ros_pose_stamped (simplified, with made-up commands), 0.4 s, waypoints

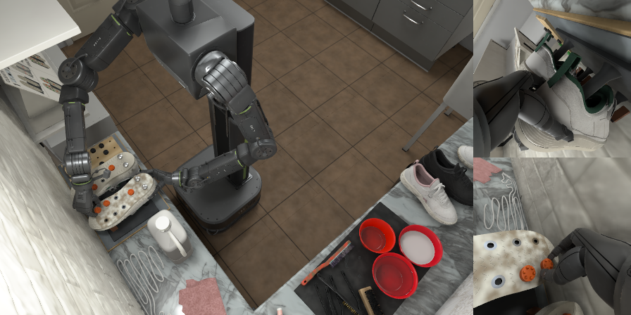R 564 86 171, -9 -1 -100, 76 65 -8, 11, tips 13 23 105, 13 55 106, 6 38 53, -9 35 47, -18 35 43. L 394 97 126, 100 0 6, 0 100 1, 68, tips 13 7 104, 18 -71 106, 4 -76 106, -10 -78 103, -22 -79 90. Base. Camera 463 710 1271, -32 -37 -87, -76 65 0
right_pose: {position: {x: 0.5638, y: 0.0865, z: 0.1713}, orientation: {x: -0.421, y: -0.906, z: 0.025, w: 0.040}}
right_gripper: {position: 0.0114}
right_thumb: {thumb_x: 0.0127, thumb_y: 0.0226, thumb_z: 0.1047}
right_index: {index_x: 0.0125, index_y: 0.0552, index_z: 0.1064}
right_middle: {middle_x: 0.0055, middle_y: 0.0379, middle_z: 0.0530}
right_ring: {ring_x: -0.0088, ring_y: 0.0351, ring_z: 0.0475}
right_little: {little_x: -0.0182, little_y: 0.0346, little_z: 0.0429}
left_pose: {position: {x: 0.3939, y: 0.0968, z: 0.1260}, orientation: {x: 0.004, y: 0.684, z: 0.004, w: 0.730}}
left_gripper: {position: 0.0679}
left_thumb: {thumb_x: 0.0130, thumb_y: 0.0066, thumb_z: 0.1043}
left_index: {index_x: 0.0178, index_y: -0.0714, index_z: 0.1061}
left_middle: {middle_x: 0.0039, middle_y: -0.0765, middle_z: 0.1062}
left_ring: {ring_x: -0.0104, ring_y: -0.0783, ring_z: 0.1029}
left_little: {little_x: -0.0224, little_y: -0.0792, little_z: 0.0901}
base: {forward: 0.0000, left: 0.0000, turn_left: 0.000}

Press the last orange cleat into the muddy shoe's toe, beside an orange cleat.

right_pose: {position: {x: 0.5599, y: 0.0819, z: 0.1873}, orientation: {x: -0.427, y: -0.903, z: 0.027, w: 0.038}}
right_gripper: {position: 0.0201}
right_thumb: {thumb_x: 0.0127, thumb_y: 0.0173, thumb_z: 0.1047}
right_index: {index_x: 0.0125, index_y: 0.0623, index_z: 0.1054}
right_middle: {middle_x: 0.0055, middle_y: 0.0362, middle_z: 0.0577}
right_ring: {ring_x: -0.0088, ring_y: 0.0341, ring_z: 0.0525}
right_little: {little_x: -0.0182, little_y: 0.0336, little_z: 0.0470}
left_pose: {position: {x: 0.3941, y: 0.0964, z: 0.1264}, orientation: {x: 0.005, y: 0.684, z: 0.003, w: 0.729}}
left_gripper: {position: 0.0525}
left_thumb: {thumb_x: 0.0101, thumb_y: -0.0245, thumb_z: 0.1063}
left_index: {index_x: 0.0167, index_y: -0.0532, index_z: 0.1038}
left_middle: {middle_x: 0.0047, middle_y: -0.0617, middle_z: 0.1046}
left_ring: {ring_x: -0.0103, ring_y: -0.0737, ring_z: 0.1028}
left_little: {little_x: -0.0230, little_y: -0.0777, little_z: 0.0906}
base: {forward: 0.0000, left: -0.0001, turn_left: 0.000}
